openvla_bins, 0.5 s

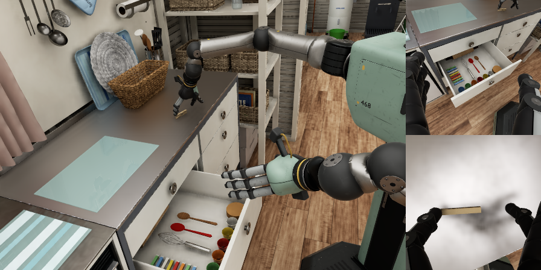R -88 -130 1508, -20 63 75, 68 -46 57, 92, tips 0 -56 145, 23 97 134, 0 54 147, -23 97 134. L 122 82 720, -45 6 89, 82 -36 44, 126, tips 0 76 145, 23 -74 147, 0 -74 147, -23 -74 147. Camera 1095, -9 -85 -52

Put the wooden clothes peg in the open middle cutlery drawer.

118 142 124 120 127 131 186 128 128 128 128 128 128 128 128 128 128 128 128 128 128 128 128 128 128 255 128 128 128 128 128 128 128 128 128 128 128 128
